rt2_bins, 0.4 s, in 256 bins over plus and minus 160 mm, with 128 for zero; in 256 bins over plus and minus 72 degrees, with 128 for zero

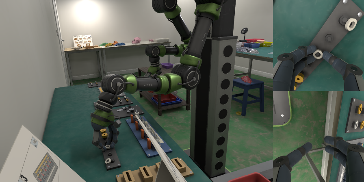R 224 -198 45, 47 7 -88, 87 12 48, 26, tips 0 -22 145, 12 21 147, -12 21 147. L 612 331 18, -5 -3 -100, 88 46 -6, 12, tips 0 16 145, 12 -13 146, -12 -13 147. Base. Camera 706 1006 450, -30 -90 -31, -94 33 -6

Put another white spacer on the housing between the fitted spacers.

0 128 128 128 128 128 128 203 128 128 128 128 128 128 128 128 128 128 128 128 128 128 128 255 128 121 126 128 129 127 128 134 126 128 128 128
